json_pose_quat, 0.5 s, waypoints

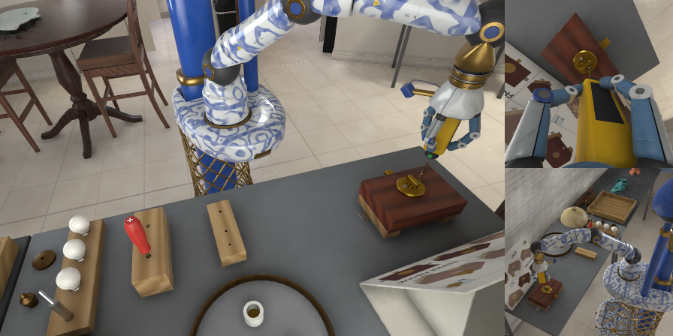R 577 287 219, -2 3 -100, -12 99 4, 35, tips 0 -17 144, 29 10 145, -21 19 145. Base. Camera 868 -292 649, -67 30 -68, 46 89 -5
{"arm": {"position": [0.577, 0.287, 0.219], "rotation": [0.010, 0.062, -0.998, -0.017], "gripper": 0.035, "thumb": [0.000, -0.017, 0.144], "index": [0.029, 0.010, 0.145], "middle": [-0.021, 0.019, 0.145]}, "base": [0.000, 0.000, 0.000]}

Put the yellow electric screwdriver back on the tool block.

{"arm": {"position": [0.577, 0.287, 0.223], "rotation": [0.009, 0.161, -0.987, -0.021], "gripper": 0.020, "thumb": [0.002, 0.005, 0.132], "index": [-0.018, 0.005, 0.118], "middle": [0.008, -0.010, 0.121]}}
